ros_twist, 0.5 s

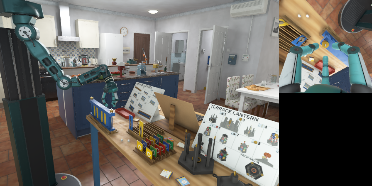R 405 334 218, 0 0 -100, -100 8 0, 43, tips 0 -30 152, 26 15 153, -26 15 153. Base. Camera 1208 -458 589, -56 79 -25, 81 58 2

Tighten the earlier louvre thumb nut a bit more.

twist: {linear: {x: 0.000, y: 0.000, z: 0.000}, angular: {x: 0.00, y: 0.00, z: 0.00}}
gripper: {position: 0.043}
thumb: {thumb_x: 0.000, thumb_y: 0.000, thumb_z: 0.000}
index: {index_x: 0.000, index_y: 0.000, index_z: 0.000}
middle: {middle_x: 0.000, middle_y: 0.000, middle_z: 0.000}
cmd_vel: {linear: {x: 0.025, y: 0.000}, angular: {z: 0.024}}
